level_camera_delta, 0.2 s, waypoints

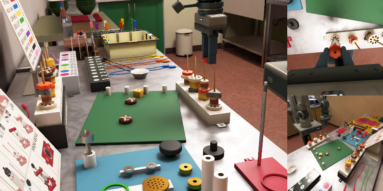R 170 233 901, 0 100 0, -21 0 98, 31. Base. Camera 422, -2 35 94, 100 5 0

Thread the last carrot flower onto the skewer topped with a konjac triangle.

R514508502500500500499 B500500500
